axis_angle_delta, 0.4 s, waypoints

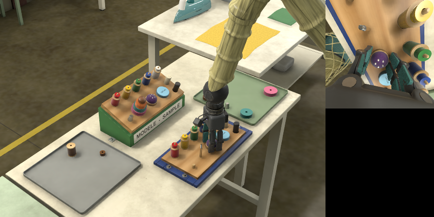R 555 -342 43, -1 -1 -100, 39 -92 1, 49. Base. Camera 577 1019 1204, 9 -80 -60, -99 -11 0

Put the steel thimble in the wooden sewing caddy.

position: -0.1 0.0 0.3; gripper: 5.3
base: 0.0 0.0 0.0
